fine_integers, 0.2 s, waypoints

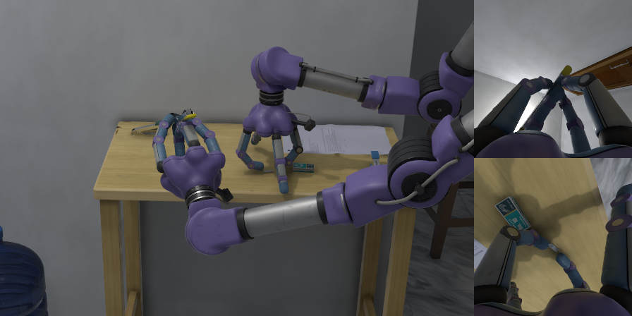R 552 -379 11, 0 0 -100, 95 30 0, 27, tips 0 -24 162, 139 0 163, 0 22 162, -146 0 158. L 733 -64 252, 33 -81 49, 18 -45 -87, 0, tips 0 25 179, 15 0 180, -1 15 155, -17 1 181. Camera 514 1433 853, 6 -91 -41, -100 -8 2
55193,-37924,1063,-18608,-25267,22,2676,0,-2418,16216,13950,-1,16323,6,2218,16168,-14593,-1,15769,73268,-6445,25238,-2766,14192,-24138,0,0,2457,17947,1474,26,18025,-64,1501,15493,-1715,51,18090

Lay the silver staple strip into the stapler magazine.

55202,-37922,598,-18613,-25279,24,3011,0,-2491,16321,14470,-1,15856,6,2463,16315,-14623,-1,15727,73269,-6445,25249,-2764,14197,-24136,6,0,2449,17950,878,87,17728,-130,1474,15543,-1133,18,17804
